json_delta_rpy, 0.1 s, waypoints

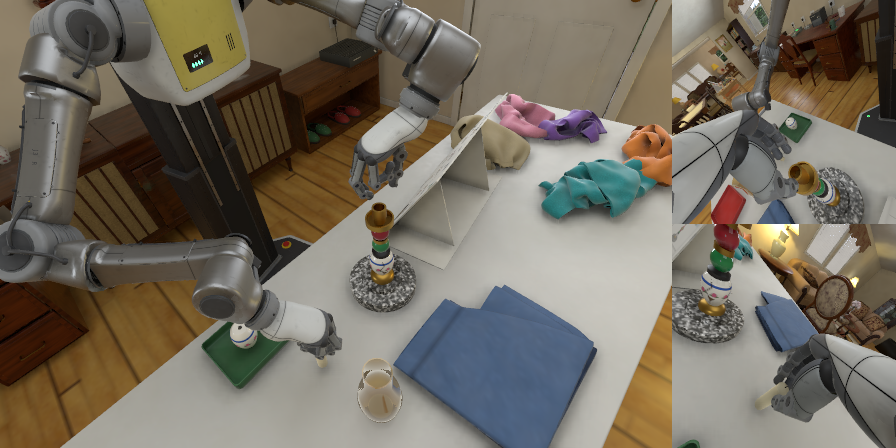R 595 -366 875, 0 0 -100, 92 39 0, 14, tips 16 34 134, 26 63 135, 7 64 135, -11 46 60. L 613 -116 1084, -1 -1 -100, 58 82 -1, 37, tips 14 -24 134, 26 -77 135, 6 -77 135, -11 -44 71. Camera 848 -564 1492, -44 56 -70, 85 51 -12

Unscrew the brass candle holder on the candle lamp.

{"right": {"position": {"x": -0.2, "y": 0.2, "z": 0.4}, "rotation": {"roll": -0.4, "pitch": 0.1, "yaw": -0.2}, "grip": 0.01, "thumb": {"thumb_x": 1.0, "thumb_y": 8.7, "thumb_z": -2.1}, "index": {"index_x": -1.5, "index_y": -5.2, "index_z": -1.5}, "middle": {"middle_x": -0.1, "middle_y": -3.2, "middle_z": -1.2}, "ring": {"ring_x": 0.0, "ring_y": 0.3, "ring_z": 0.1}}, "left": {"position": {"x": 0.7, "y": -9.0, "z": -14.0}, "rotation": {"roll": 0.2, "pitch": -0.1, "yaw": -0.2}, "grip": 0.35, "thumb": {"thumb_x": 0.0, "thumb_y": 0.2, "thumb_z": 0.1}, "index": {"index_x": -0.1, "index_y": 0.8, "index_z": -0.1}, "middle": {"middle_x": 0.0, "middle_y": -0.2, "middle_z": 0.1}, "ring": {"ring_x": 0.0, "ring_y": 0.2, "ring_z": 0.0}}}
